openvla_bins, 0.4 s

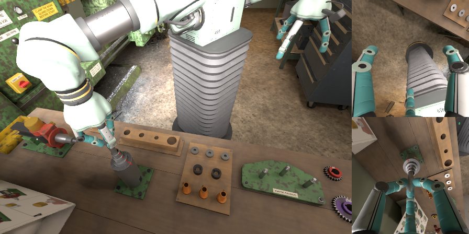R -183 63 437, 8 69 72, 94 -28 17, 12, tips 0 -14 146, 12 7 145, -12 7 146. L 392 -238 549, 8 66 75, -78 50 -36, 142, tips 0 82 147, 71 -41 147, -71 -41 147. Base. Camera 641, -8 -66 -75

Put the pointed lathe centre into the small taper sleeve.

129 140 141 132 166 172 1 128 128 128 128 128 128 128 128 128 128 128 128 128 128 128 255 128 128 128 128 128 128 128 128 128 128 128 128
